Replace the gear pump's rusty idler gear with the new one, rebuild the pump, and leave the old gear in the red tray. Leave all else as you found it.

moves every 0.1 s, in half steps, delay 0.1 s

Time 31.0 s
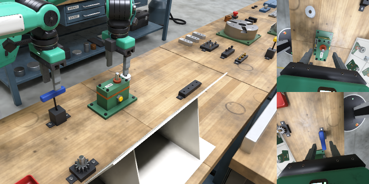C536 R439607404500600500425500566045e379547334 L487608436500600500575500434070e470543527

hold
hold
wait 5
L499500503
hold
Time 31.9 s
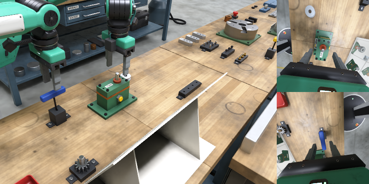C536 R439607404500600500425500566045e379547334 L487608436500600500575500434070e470543527

L498498501
hold
hold
L498512501500500500480
L498526501
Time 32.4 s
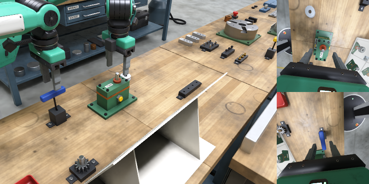C536 R439607404500600500425500566045e379547334 L487608436500600500575500434070e470543528

L498540501
L498544501e508516491
L496538501
L496524501
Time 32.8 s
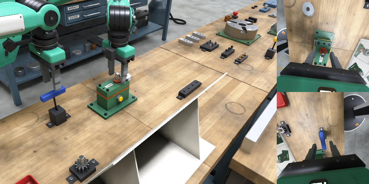C536 R439607404500600500425500566045e379547334 L487617436500600500575500434050e471547527

L498512501
hold
hold
hold
L497498499500500500460
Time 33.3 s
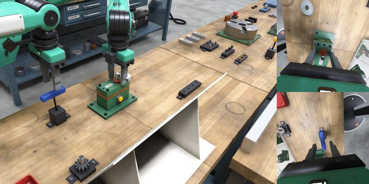C536 R439607404500600500425500566045e379547334 L487620436500600500575500434050e472548527

L498498501500500500460
L498498501500500500460
L498498501500500500471
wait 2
L498490501
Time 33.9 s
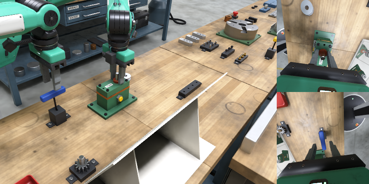C536 R439607404500600500425500566045e379547334 L487620436500600500575500434029e472548527

L498474501
L498456501
L498440501e491476499
L509442514e490478507
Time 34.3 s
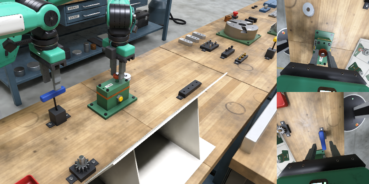C536 R439607404500600500425500566045e379547334 L487614436500600500575500434029e471547527

L526460536e493492525
L543490562e497512545
L548516579e498522559
L546532586e497530564
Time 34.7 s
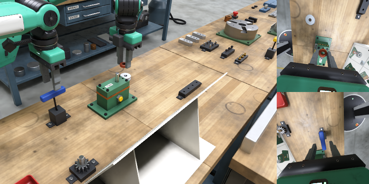C536 R439607404500600500425500566045e379547334 L494608445500600500575500434029e469544534

L541538588e495532564
L539540588e495536563
L539542588e492536561
L540540586e488532556
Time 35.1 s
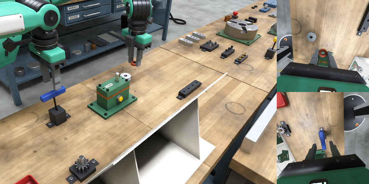C536 R439607404500600500425500566045e379547334 L503616464500600500575500434029e468551549

L540540586e487530552
L538540587e486528549
L538540587
L532546574
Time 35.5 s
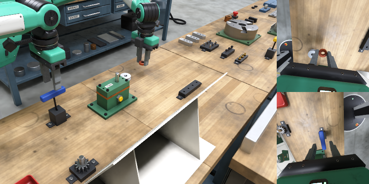C536 R439607404500600500425500566045e379547334 L512626483500600500575500434029e465557561

L522556550
L510560524
L502554508e505514496
L498542501
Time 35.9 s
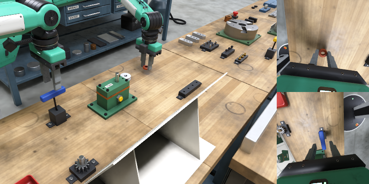C536 R439607404500600500425500566045e379547334 L517638493500600500575500434029e463564567

L497528499
L496518501
hold
hold
